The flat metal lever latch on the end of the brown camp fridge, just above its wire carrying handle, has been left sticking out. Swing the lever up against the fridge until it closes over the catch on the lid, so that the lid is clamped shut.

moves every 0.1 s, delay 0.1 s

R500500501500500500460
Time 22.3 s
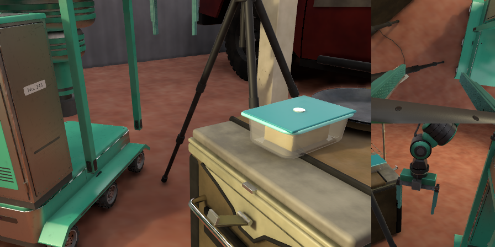C522 R491533533500600500405500530128e428405491

R499502493500500499460
R497506479499499497460
R494511464499498494500
R492515452499497492460
R491516446499497491460
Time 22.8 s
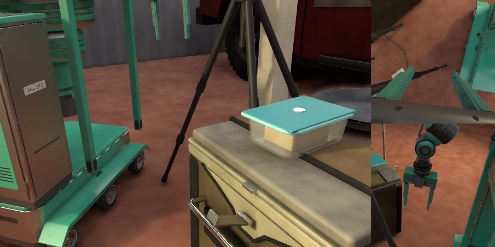C522 R489537520507600499404507528088e425402481

R491517444499497491460
R492517443499497491460
R493517444499497490460
R494517445499497490460
R494518443499497491460
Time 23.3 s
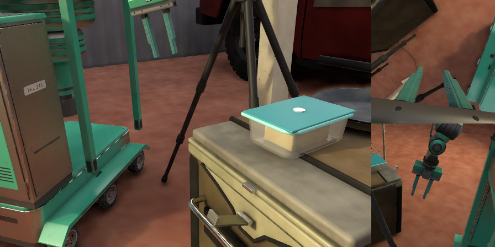C522 R484546492524597498406524522039e418398462

R495517444499497491461
R496517445499497491500
R496518443499497491500
R498517445499497491500
R499518443499498490500
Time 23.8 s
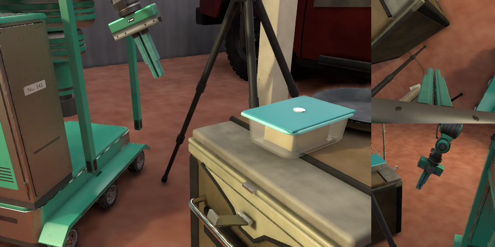C522 R481555463539592498410539517000e410402441

R499518444499497490500
R500518444499497491500
R502518445499497491500
R503518444499497490500
R503518444499497490500
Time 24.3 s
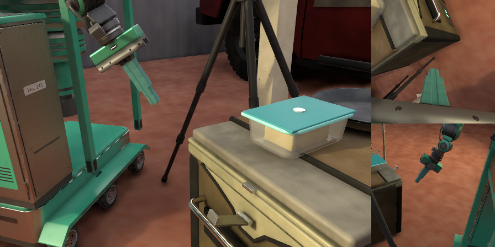C522 R481564434554584498417554511000e399414419

R504518444499497490500
R506518446499497490500
R506518445499497490500
R508518447499497490500
R509519445499497490500
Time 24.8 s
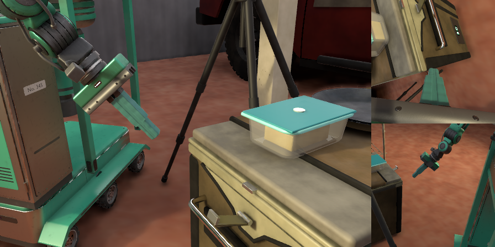C522 R483574405567574500426567506000e386432401

R510518447499497491500
R510518446499497491500
R512518447499497490500
R514519447499498490500
R515519447499498490500
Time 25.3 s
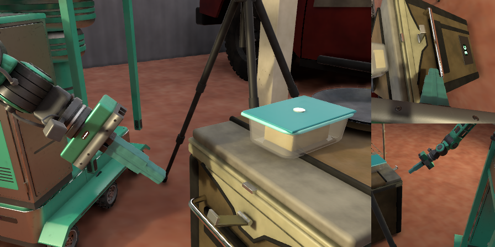C522 R489584377578562503438579501000e377456392

R515517452499498491500
R514516456499498492500
R513512466499498493500
R510509474499499495500
R507505485499500496500
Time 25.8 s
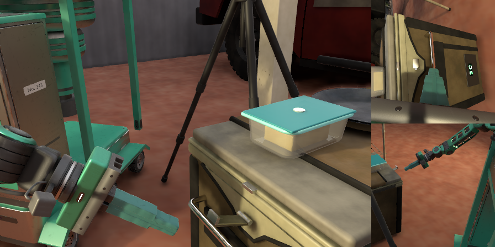C522 R495592356586552505449586497000e375484393

R503501494
hold
hold
hold
hold
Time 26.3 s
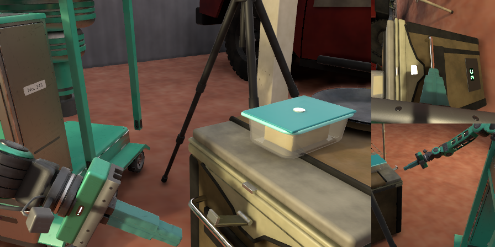C522 R495592354587550505450587497000e375487393

hold
R501497502
R501497503
hold
hold
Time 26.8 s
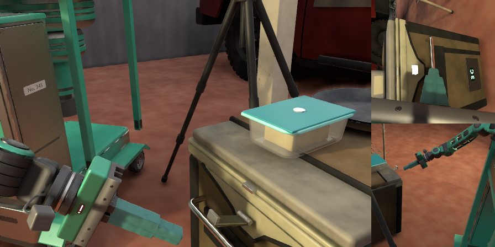C522 R496592355587550505450587497000e375486393

R502499501
R513500502
R524499504
R532494509
R533486511
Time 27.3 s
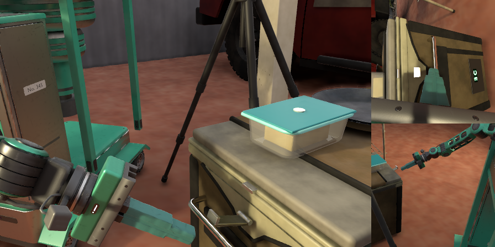C522 R504592356587550505450587497000e380490397

R530478513
R525473513500500500500
R521476513
R519482512
R515489510
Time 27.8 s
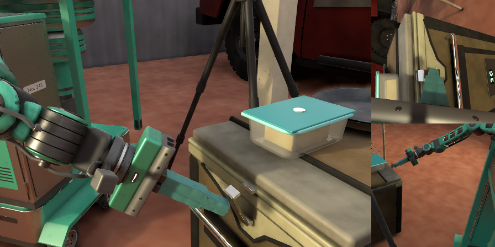C522 R517582361586550505450587497000e388483399

R512492508
R509496506
R507498505
R507499505
R508499506
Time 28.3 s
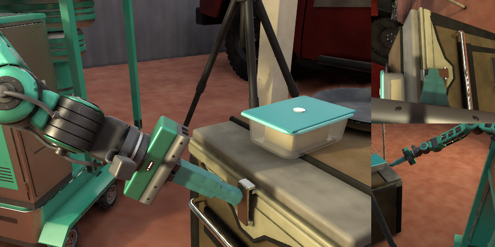C522 R520580363586550505450586497000e390482400

R510499507
R510499507
hold
hold
R494495502500500499540
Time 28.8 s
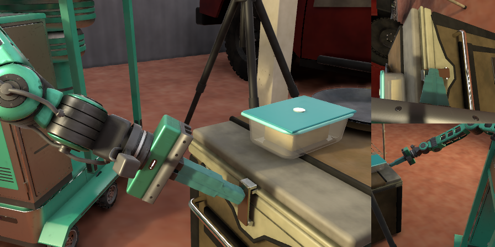C522 R521580363586551505449586497000e391481401

R478490496500500499540
R461485491500500499540
R452485485500500500540e468480479
R453486486501500500540
R460487489501499500540
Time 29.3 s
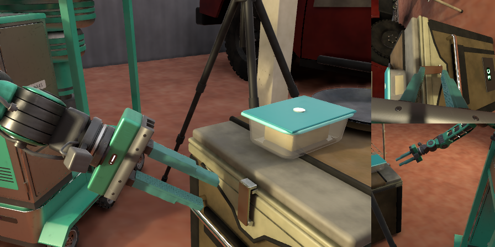C522 R503574359587550504450587497049e379469393

R468490492500499500540
R478493495500499500540
R490497498500500500538
hold
hold
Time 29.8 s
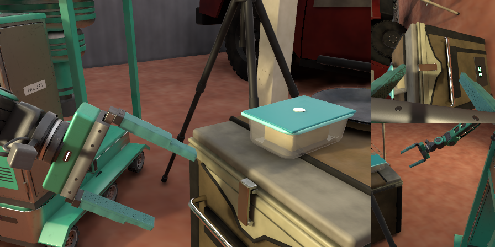C522 R493571356587550505450587497127e372464389

hold
hold
hold
hold
hold
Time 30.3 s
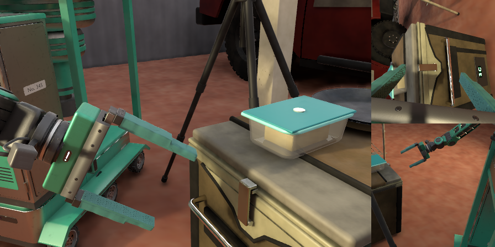C522 R494571356587550505450587497127e372464389

hold
hold
hold
hold
hold
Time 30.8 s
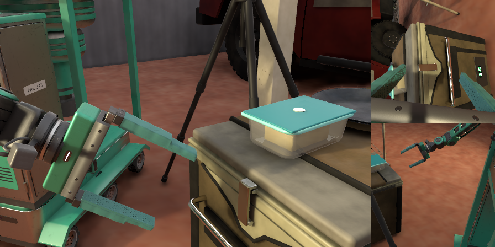C522 R494571356587550505450587497127e372464389

hold
hold
hold
hold
hold
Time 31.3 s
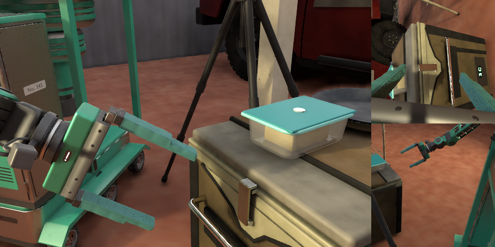C522 R494571356587550505450587497127e372464389

done
